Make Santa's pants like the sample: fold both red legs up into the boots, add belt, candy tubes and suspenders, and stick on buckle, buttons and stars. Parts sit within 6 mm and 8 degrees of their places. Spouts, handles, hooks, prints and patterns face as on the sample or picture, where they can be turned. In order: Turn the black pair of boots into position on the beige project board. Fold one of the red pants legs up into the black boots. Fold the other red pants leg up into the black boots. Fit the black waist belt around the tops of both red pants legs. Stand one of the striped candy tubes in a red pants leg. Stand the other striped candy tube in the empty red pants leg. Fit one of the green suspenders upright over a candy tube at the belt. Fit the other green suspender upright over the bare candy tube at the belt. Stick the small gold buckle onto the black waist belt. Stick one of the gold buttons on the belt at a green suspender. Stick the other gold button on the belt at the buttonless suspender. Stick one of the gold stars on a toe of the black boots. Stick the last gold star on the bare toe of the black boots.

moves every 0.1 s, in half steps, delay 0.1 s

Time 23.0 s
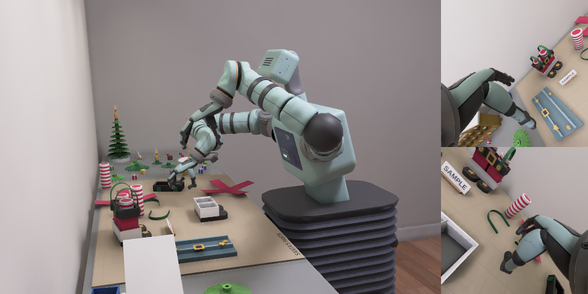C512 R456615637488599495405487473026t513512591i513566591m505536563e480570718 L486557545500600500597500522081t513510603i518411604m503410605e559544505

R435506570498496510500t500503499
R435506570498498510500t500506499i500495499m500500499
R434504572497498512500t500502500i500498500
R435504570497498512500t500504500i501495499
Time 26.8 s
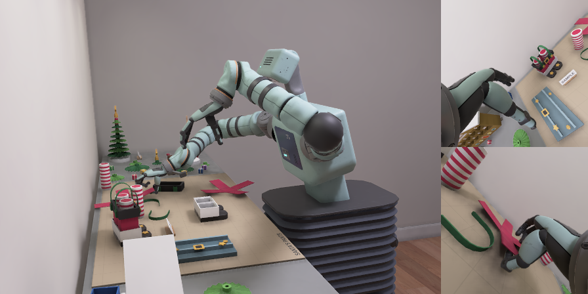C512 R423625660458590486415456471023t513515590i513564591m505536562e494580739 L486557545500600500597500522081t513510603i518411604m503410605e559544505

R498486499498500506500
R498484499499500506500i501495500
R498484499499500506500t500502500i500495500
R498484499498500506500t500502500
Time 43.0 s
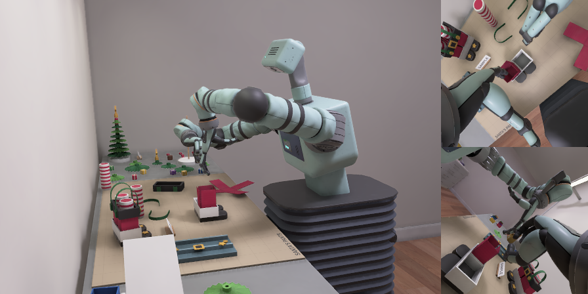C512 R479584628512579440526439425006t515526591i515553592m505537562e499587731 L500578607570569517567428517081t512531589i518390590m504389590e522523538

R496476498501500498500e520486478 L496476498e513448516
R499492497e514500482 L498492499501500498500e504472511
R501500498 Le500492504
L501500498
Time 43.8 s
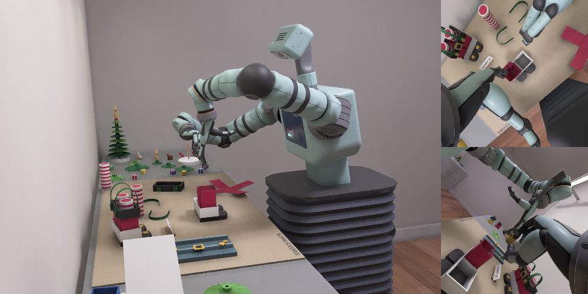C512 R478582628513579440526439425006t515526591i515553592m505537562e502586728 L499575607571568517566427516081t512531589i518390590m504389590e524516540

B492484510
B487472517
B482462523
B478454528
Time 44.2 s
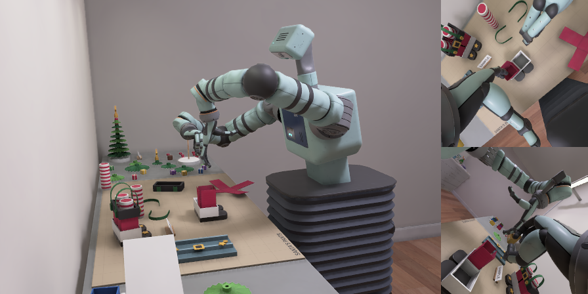C512 R481582632515579441529439426006t515526591i515553592m505537562e500586736 L503575611570568520566427518081t512531589i518390590m504389590e531515549

B475448531
B474444534
B474442535
B475444534
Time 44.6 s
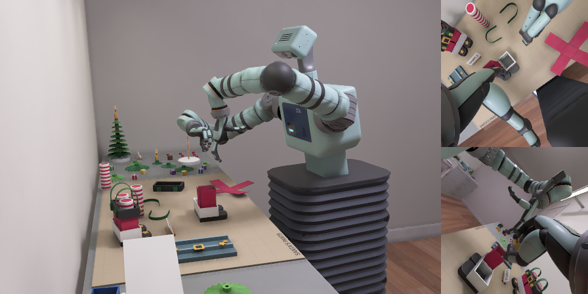C512 R488582648521579442536439429006t515526591i515553592m505537562e496586752 L511575629568568527564427525081t512531589i518390590m504389590e546516569

B476448532
B479455528
B482462523
B486472517
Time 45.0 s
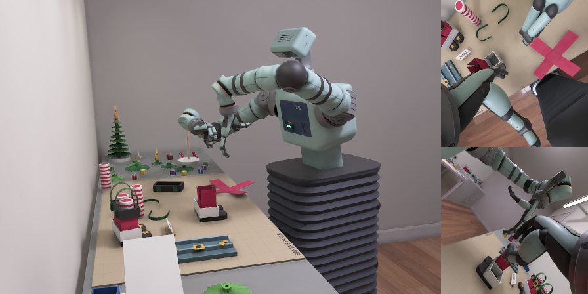C512 R492582664526579444543439433006t515526591i515553592m505537562e491586765 L517575648565568533561427532081t512531589i518390590m504389590e556516588

B492484510
hold
hold
hold
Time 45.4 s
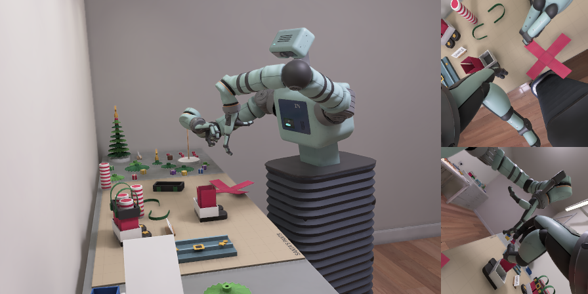C512 R492582666527579445544439434006t515526591i515553592m505537562e489586768 L518575651564568534560427533081t512531589i518390590m504389590e558516591

hold
hold
hold
hold
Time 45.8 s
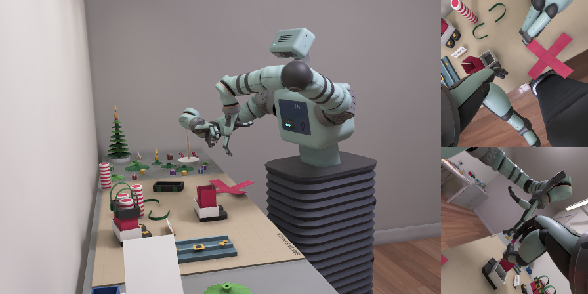C512 R492582666527579445544439434006t515526591i515553592m505537562e490586768 L518575650564568534560427532081t512531589i518390590m504389590e558515592

hold
R502524527509500504500t500498500i500502500
R499552558517500507500t499492501i499507500
R497560573518500508500t499488501i499510500
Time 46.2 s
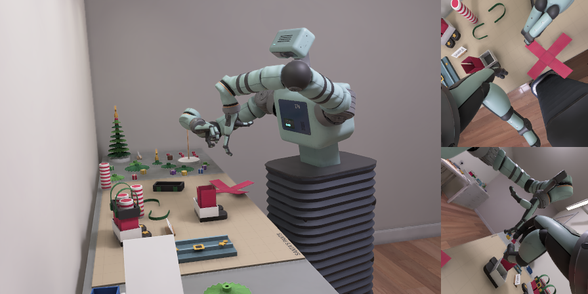C512 R492586670526582448545443431007t515526591i515554592m505537562e491586774 L518575650564568535560427532081t512531589i518390590m504389590e558516592

R497562573520500509500t499490500
R499562569520500509500
R498562566520500509500t499498499
R497562568520500509500
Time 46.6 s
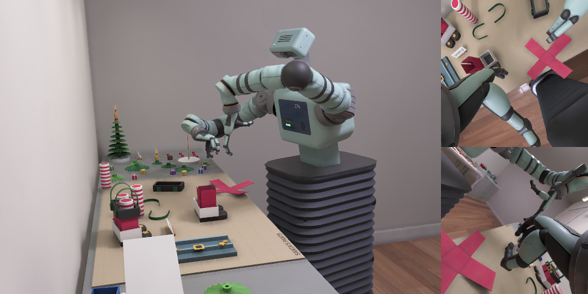C512 R491603688519590462548457423023t514515591i514563592m505537562e497584786 L518575650564568535560427532081t512531589i518390590m504389590e558516592

R497562568521500507500
R497562568521500507500
R498556565520500509500
R500534539513500506500
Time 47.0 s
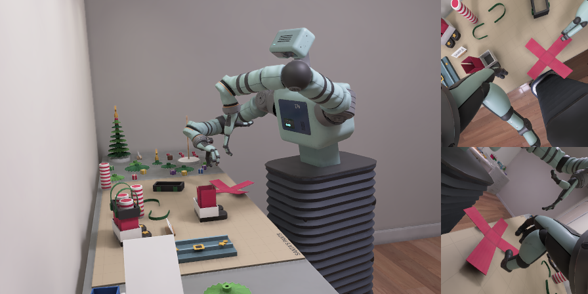C512 R490615701515595474549470418023t513515591i514564592m505537562e503581796 L518575650564568535560427532081t512531589i518390590m504389590e558516592

hold
R502498501
hold
R503496499
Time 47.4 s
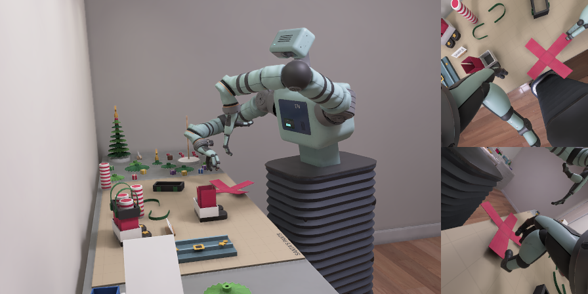C512 R489618705514597478550474417023t513515591i514564592m505537562e503581797 L518575650564568535560427532081t512531589i518390590m504389590e558516592

hold
hold
R503518499493500497500
R503538497486500492500
R503542497482500490500
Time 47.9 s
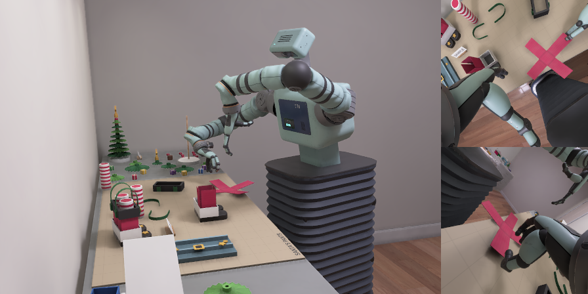C512 R490624704518594471549466419023t513515591i514564592m505537562e506585796 L518575650564568535560427532081t512531589i518390590m504389590e558516592

R506538496484500491500
R509528489490500493500
R512516481493500497500
R514502478
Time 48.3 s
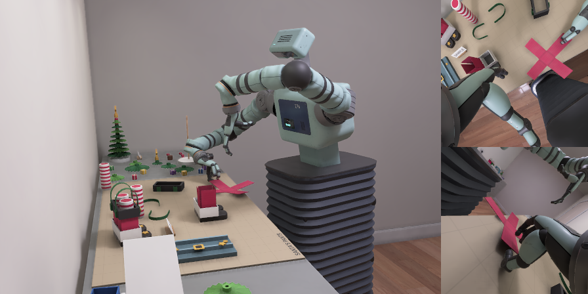C512 R491630701522591464547458423023t513514591i514564592m505537562e509593794 L518575650564568535560427532081t512531589i518390590m504389590e558516592

R516490478
R514478482498500499500
R510470487
R505476493498502499500
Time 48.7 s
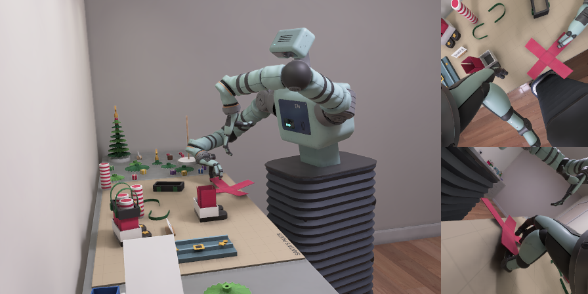C512 R494625698522590463547457423023t513514591i514564592m505537562e508593792 L518575650564568535560427532081t512531589i518390590m504389590e558516592

hold
hold
hold
R503492497498500499500t501505500i501495500
R504486495497500497500
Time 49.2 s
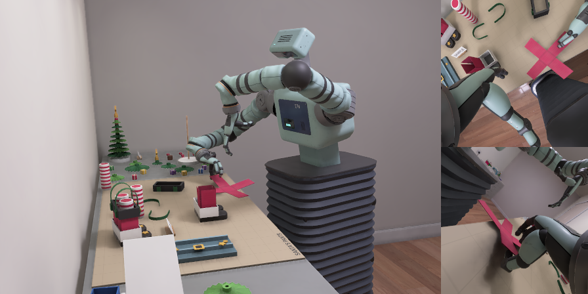C512 R494625698522590462546456423022t513515591i514563592m505537562e508592793 L518575650564568535560427532081t512531589i518390590m504389590e558516592

R506484496495500496500i500495500
R505486498494500498500t500503500i500495500
R503486497496500498500i500495500
R504486495496498498500t500502500i500495500
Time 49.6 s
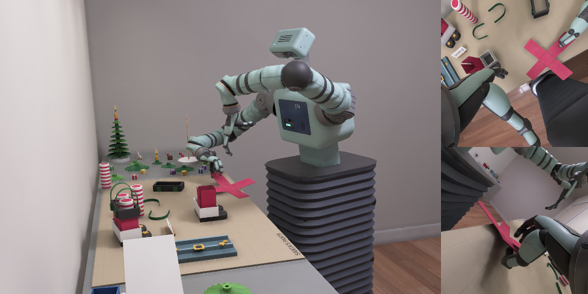C512 R494622697524588459545452424014t514520591i514556592m505537562e509593793 L518575650564568535560427532081t512531589i518390590m504389590e558516592

R504486495494498498500t501503500i501494500
R504486495494500498500t501504500i501495500
R506488496496500498500i501494500
R506488496496500498500t500504500i500494500
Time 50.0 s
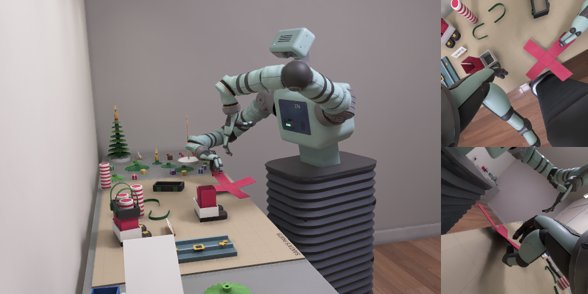C512 R495620696526586456545449426008t515523591i515551592m505537562e509593792 L518575650564568535560427532081t512531589i518390590m504389590e558516592

R504486495497500497500t500504500i500494500
R504486495497500497500i501494499
R503488497496500498500t500504499
R505488498496500498500t500504499
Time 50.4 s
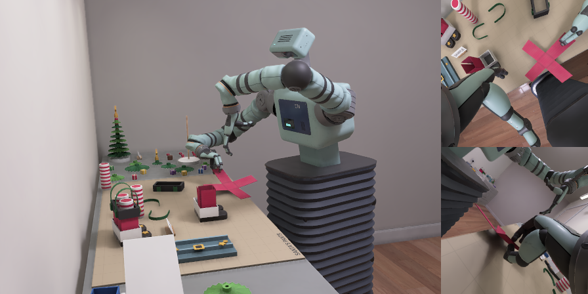C512 R495617695528584454543446428000t515527591i516543592m505537562e509593792 L518575650564568535560427532081t512531589i518390590m504389590e558516592

R506488496496500498500t500502500
R504486495t500503498i500496498m500500499
R504482495498500499500t501508496i502492495m500500497
R504478495498500499500t501511493i502489492
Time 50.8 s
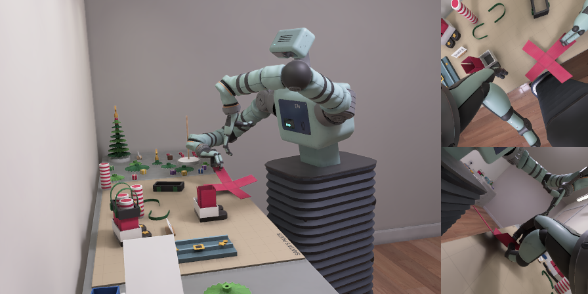C512 R496615694528583453543445429000t515529590i516542591m505537562e509593792 L518575650564568535560427532081t512531589i518390590m504389590e558516592

R506474496498500499500m500500497
R507470494498500499500t501511495i502489493m500500497
R508462491498500499500
R510454487m500500497
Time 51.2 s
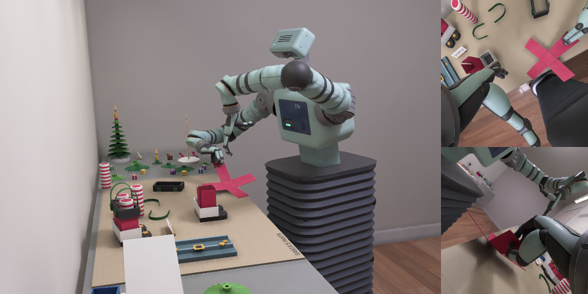C512 R496610693529582451543443429000t515530590i517541591m505537558e507591792 L518575650564568535560427532081t512531589i518390590m504389590e558516592

R512446483t501512494
R512444481
R509462489i502490492m500500498
hold
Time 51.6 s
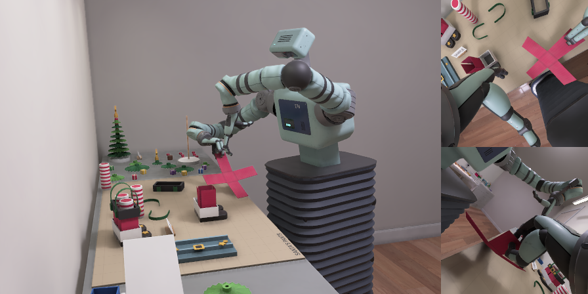C512 R498598690529582451543443429000t515530590i517540591m505537556e503587791 L518575650564568535560427532081t512531589i518390590m504389590e558516592

hold
Rm500500498
hold
R503496499
hold
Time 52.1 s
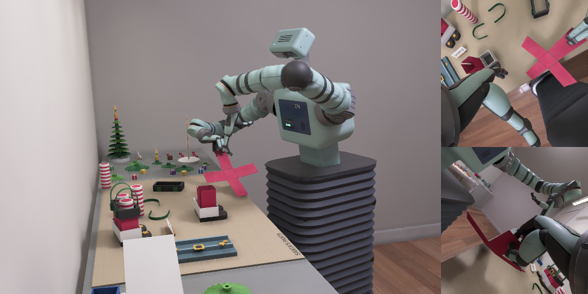C512 R499598690529582451542443430000t515530590i516540591m505538554e503587791 L518575650564568535560427532081t512531589i518390590m504389590e558516592

hold
R503452499498502499500 L483492464499508502500
R503408497496504498500 L464486428498514506500
R507410483492506499500 L457482414499516506500
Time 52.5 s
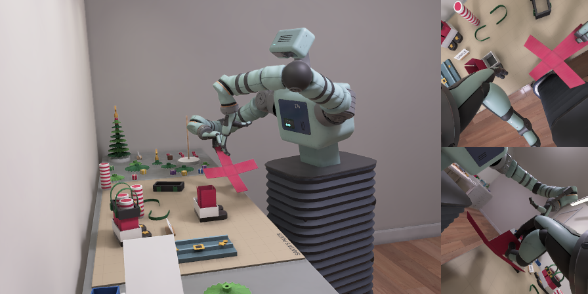C512 R498589690529581450541442430000t515530590i516540591m505538554e501583792 L514574643565570531563428530081t512531589i518390590m504389590e559517590

R512430466488510497500 L457482412498518506500
R507460442485516496500 L458484415498518506500
R499486421480518496500e485534448 L458484416498518506500
R480498409484514497500 L457484414498518506500
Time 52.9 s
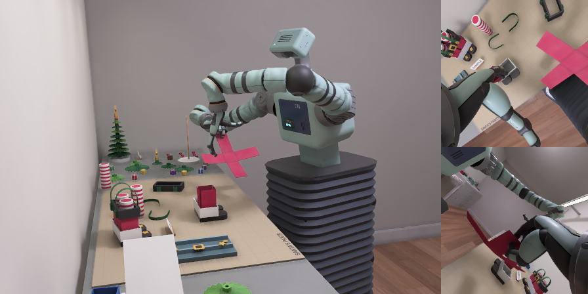C512 R498580675525574437531432433000t515530590i516540591m505538554e497585785 L502570621566572520569431521081t512531589i518390590m504389590e559520589

R462498405488510497500 L460484420498516506500
R454498404490510498500 L478488451498510506500
R452498405491510501500 L495494482
R453494408491508501500 L503496499
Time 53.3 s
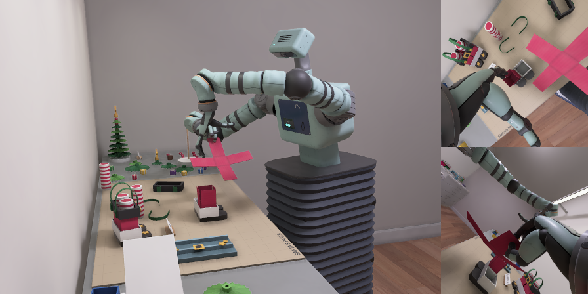C512 R489579656522569431527428436000t515530590i516540591m505538554e491590766 L497569612565574516572433517081t512531589i518390590m504389590e558522589

R453494408494508499500
R451496407494508499500
R453496412494508499500
R472498444
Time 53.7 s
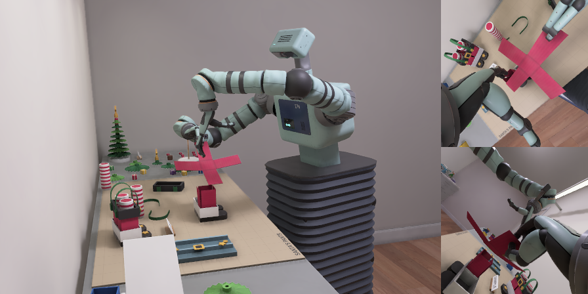C512 R478579636520565427523425439000t515530590i516540591m505538554e489590745 L498569612565575516573433517081t512531589i518390590m504389590e558522589

hold
hold
hold
hold
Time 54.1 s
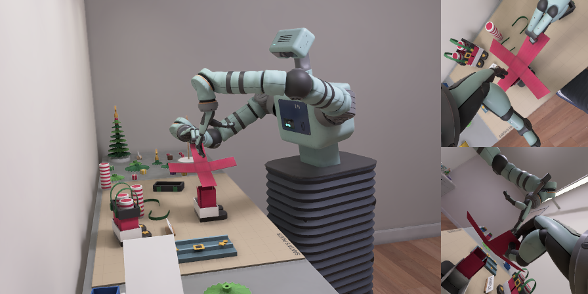C512 R477579634519565427523424439000t515530590i516540591m505538554e489590743 L498569612565575516573433517081t512531589i518390590m504389590e558522589

hold
hold
hold
R503528499506500502500 L500526511
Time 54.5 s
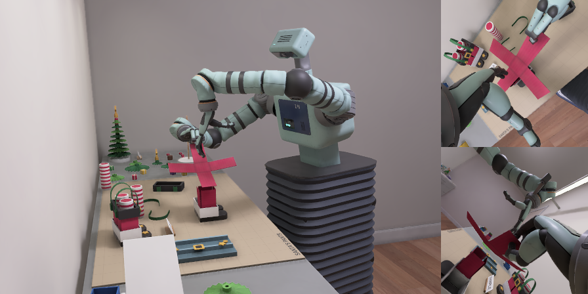C512 R477580634519566427523425438000t515530590i516540591m505538554e489590743 L498570612565575516573433517081t512531589i518390590m504389590e558522589

R502560494513500506500 L498554521
R502570494515500504500 L496564524
R504566495514500504500 L497564523500500500500
R503556497512500503500 L499562522
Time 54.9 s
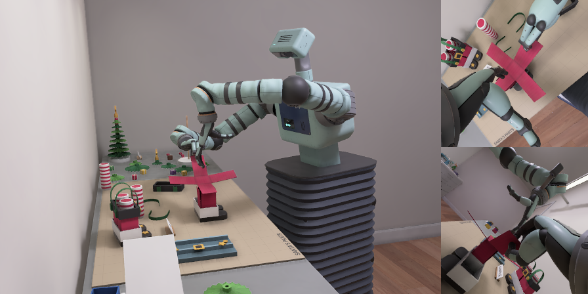C512 R477594633517573434525431431000t515530590i516540591m505538554e491592742 L496583617565574516572433517081t512531589i518390590m504389590e555529589

R503546499510500502500 L499556517
R503538499 L499550513
R503532499504500502500 L501544509
R502530501 L502540505
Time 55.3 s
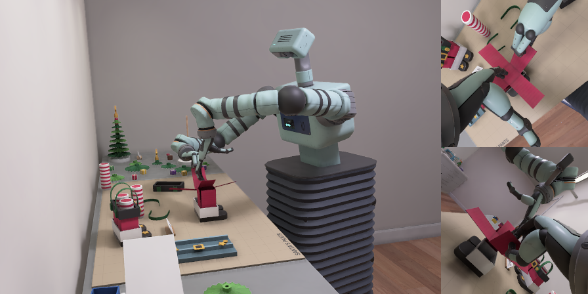C512 R477603632516576437526435428000t515530590i516540591m505538554e493595741 L496595619565574516572433517081t512531589i518390590m504389590e553535589

R502526501 L503534503
R503514499502500501500 L504530502
L502526501
L502522501
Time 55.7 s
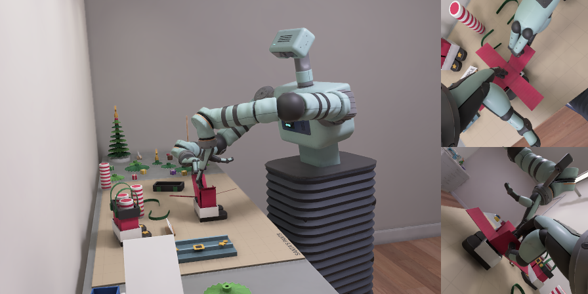C512 R477607632516577438526436428000t515530590i516540591m505538554e494596740 L496602620565574516572433517081t512531589i518390590m504389590e552540589

L502520501
L502518501
L502516501m500500501
L504510502
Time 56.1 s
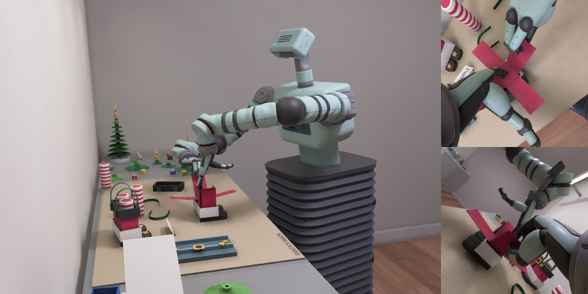C512 R477607632516577438526436427000t515530590i516540591m505538554e494596740 L496607620565574516572433517081t512531589i518390590m504389591e552543589

hold
hold
L502496501
hold
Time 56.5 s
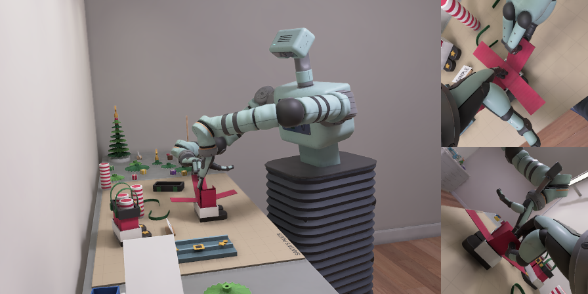C512 R477607632516577438526436427000t515530590i516540591m505538554e494596740 L496607620565574516572433517081t512531589i518390590m504389591e552543589

hold
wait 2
Lm499501499
hold
hold
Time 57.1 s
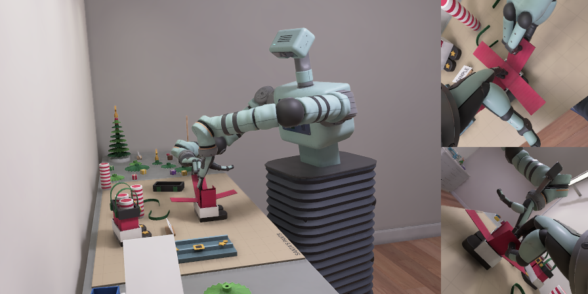C512 R477607632516577438526436427000t515530591i516540591m505538554e494596740 L496607620565574516572433517081t512531589i518390590m503390591e552543589

Lm500499500
hold
hold
Lm501500500
